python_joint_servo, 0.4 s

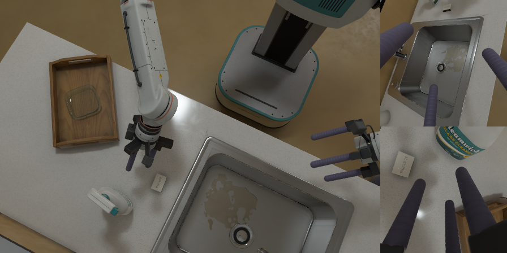R joints 110 44 63 87 57 63 -42, 815 -281 117, 59 -7 -80, 78 -22 59, 55. L joints 143 70 44 121 112 36 -47, 609 172 266, 50 -66 -55, -86 -42 -28, 116. Torso joints 761. Camera 869 -84 1158, -21 -9 -97, -44 90 1
right.servo_j([1.913, 0.766, 1.091, 1.518, 0.991, 1.100, -0.726])
right.gripper.move(0.055)
left.servo_j([2.503, 1.214, 0.776, 2.107, 1.963, 0.636, -0.822])
left.gripper.move(0.116)
torso.move(0.761)

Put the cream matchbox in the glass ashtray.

right.servo_j([1.832, 0.616, 1.103, 1.395, 1.042, 0.999, -0.868])
